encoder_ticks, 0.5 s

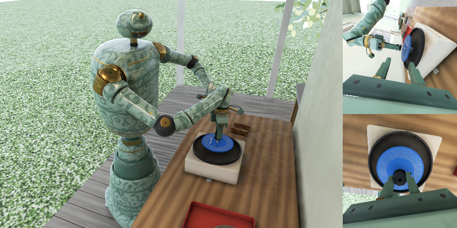R joints 68 10 -54 79 109 -141 -94, 531 -66 177, 0 1 -100, 37 -93 -1, 32. L joints 58 59 -84 103 -6 32 -43, 468 117 182, 30 -95 -12, -3 11 -99, 48. Torso joints 337. Base. Camera 682 -1038 837, -33 80 -50, 93 37 0
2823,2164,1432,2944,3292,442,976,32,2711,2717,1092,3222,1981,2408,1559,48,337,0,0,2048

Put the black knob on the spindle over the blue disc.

2809,2162,1436,2941,3269,453,962,0,2711,2717,1092,3222,1981,2409,1559,48,337,0,0,2048
